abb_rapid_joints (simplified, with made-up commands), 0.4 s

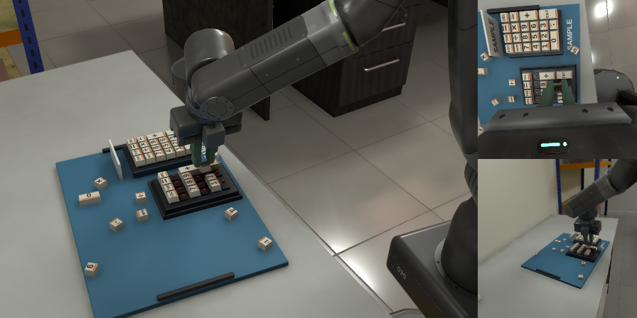R joints 22 31 90 -17 53 74, 474 -293 75, 2 -25 -97, -100 -6 0, 15. Torso joints 329. Base. Camera 697 492 685, -28 -75 -60, -94 35 -1
MoveAbsJ [22.2,30.7,90.5,-16.6,53.4,73.9], v10, fine, tool0;
g_MoveTo 15.3;
Set_torso [328.8];
Set_base [0.0,0.0,0.0];

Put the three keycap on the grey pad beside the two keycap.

MoveAbsJ [23.2,30.6,90.6,-17.0,53.5,74.6], v30, fine, tool0;
g_MoveTo 11.8;
